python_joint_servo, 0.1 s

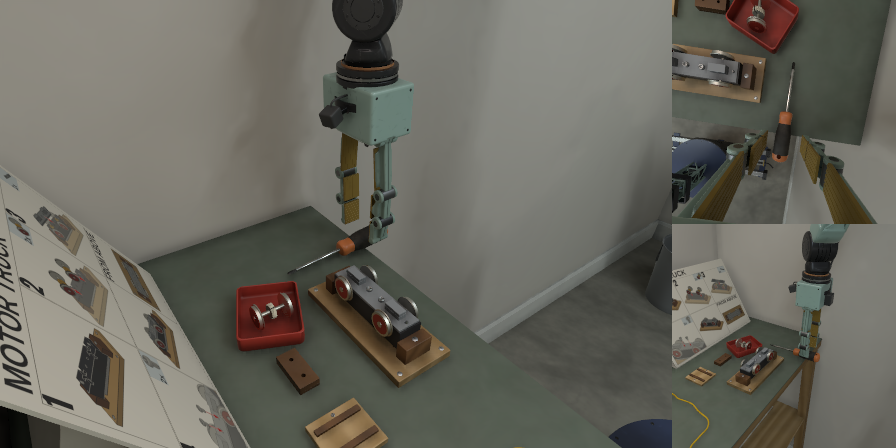R joints 49 42 100 -1 38 131, 547 -596 54, -2 0 -100, 2 -100 0, 65. Torso joints 120. Camera 976 -64 477, -48 -69 -54, -82 57 0
arm.servo_j([0.852, 0.740, 1.744, -0.017, 0.672, 2.287])
arm.gripper.move(0.065)
torso.move(0.120)

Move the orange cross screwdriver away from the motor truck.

arm.servo_j([0.770, 0.819, 1.590, -0.238, 0.941, 2.517])
